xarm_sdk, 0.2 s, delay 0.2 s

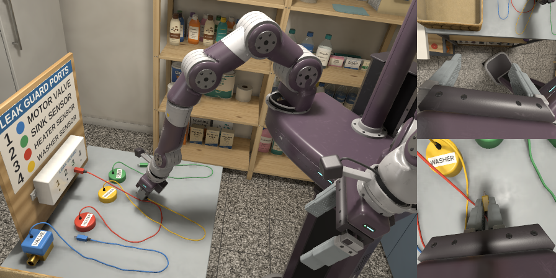R 448 -343 21, 23 -35 -91, -83 -55 0, 12. L 344 215 411, 27 -34 -90, -70 -72 6, 94. Base. Camera 696 426 832, -43 -69 -58, -88 47 10
right.set_servo_cartesian([447.9, -343.2, 20.5, 180.0, -24.6, -56.6])
right.set_gripper_position(107)
left.set_servo_cartesian([343.8, 214.9, 411.4, 176.0, -25.5, -42.5])
left.set_gripper_position(850)
base.move(0.0, 0.0, 0.0)

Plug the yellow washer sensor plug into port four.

right.set_servo_cartesian([453.1, -348.7, 84.3, 180.0, -24.6, -54.4])
right.set_gripper_position(0)
left.set_servo_cartesian([344.0, 215.0, 411.3, 176.0, -25.5, -42.5])
